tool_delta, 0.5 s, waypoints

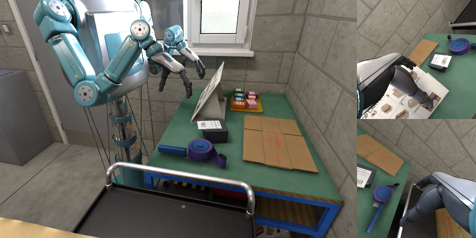R -21 260 665, 0 100 0, 88 0 -48, 96, tips 15 -12 123, 21 106 124, 4 106 125. L 57 305 1002, 0 100 0, -88 0 48, 96, tips 15 12 123, 21 -106 124, 4 -106 125. Base. Camera 1409, -1 49 87, 100 3 0

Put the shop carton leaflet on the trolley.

R500500499500500500500 L500500499500500500500 B501501522
